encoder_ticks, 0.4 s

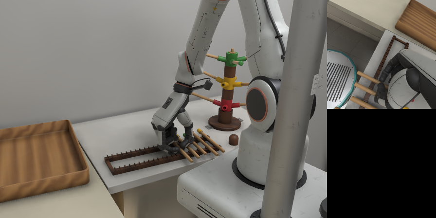R joints 18 26 123 17 53 -127, 422 -52 15, -25 -19 -95, 25 93 -26, 0, tips 24 53 154, 27 78 157, 9 62 97, -14 58 87, -30 57 78. Torso joints 539. Base. Camera -327 658 617, 70 -59 -40, -64 -77 2
2252,2349,3451,2247,2652,598,0,24,53,154,27,78,157,9,62,97,-14,58,87,-30,57,78,539,0,0,2048

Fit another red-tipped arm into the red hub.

2278,2272,3454,2219,2744,547,0,25,60,152,28,71,154,9,63,92,-15,59,82,-30,59,73,539,0,0,2048
